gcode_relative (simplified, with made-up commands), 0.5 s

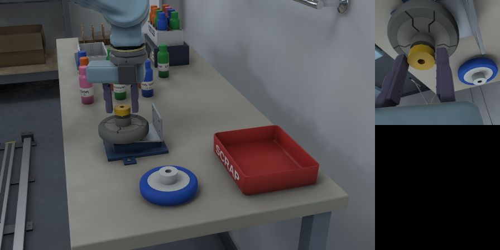R 498 -21 94, 0 -1 -100, 96 -26 0, 38. Camera 387 -813 435, 24 87 -43, 96 -27 0

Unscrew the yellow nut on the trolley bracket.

G91 G1 X-11.8 Y-11.4 Z-0.1 A0.6 B-0.2 C-54.2 S37.9
